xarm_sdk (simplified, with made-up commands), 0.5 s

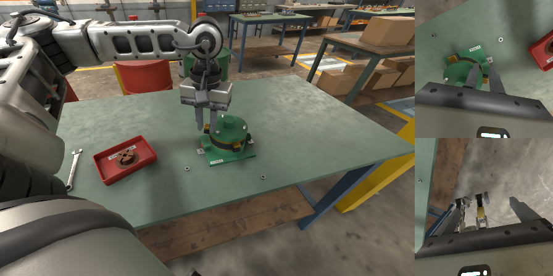R 341 -215 1067, 0 0 -100, 0 -100 0, 110. L 396 243 990, 1 0 -100, -28 96 0, 24. Base. Head 34 43. Camera 109 46 1271, 61 41 -68, 56 -83 0
right.set_servo_cartesian([341.4, -214.9, 1067.0, -180.0, 0.1, 0.0])
right.set_gripper_position(850)
left.set_servo_cartesian([395.9, 243.1, 990.0, -179.8, 0.6, -163.5])
left.set_gripper_position(182)
base.move(0.0, 0.0, 0.0)
head.move(34.1, 43.0)

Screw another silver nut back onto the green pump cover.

right.set_servo_cartesian([341.4, -214.8, 1067.1, -180.0, 0.0, 0.0])
left.set_servo_cartesian([351.1, 261.6, 941.8, -180.0, -0.1, -105.0])
left.set_gripper_position(184)
